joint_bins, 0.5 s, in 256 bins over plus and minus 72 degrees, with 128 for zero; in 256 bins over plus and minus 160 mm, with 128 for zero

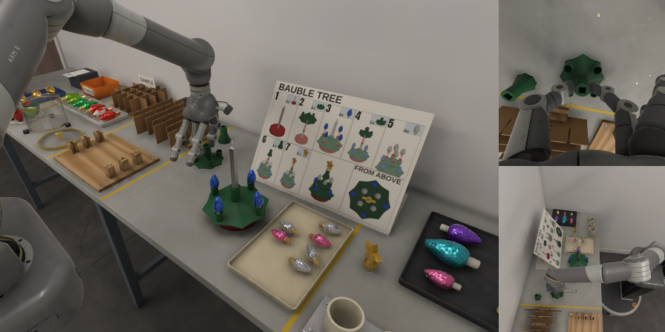R joints -47 58 -41 76 20 71 145, 670 258 62, 0 0 -100, -97 -26 0, 25, tips 0 -24 176, 30 125 157, 0 24 178, -30 124 157. Torso joints 744. Base. Camera 127 -452 571, 60 57 -56, 68 -73 -2

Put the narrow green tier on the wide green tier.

127 124 126 129 125 131 127 14 128 134 126 128 118 136 128 121 125 128 117 135 128 128 128 128
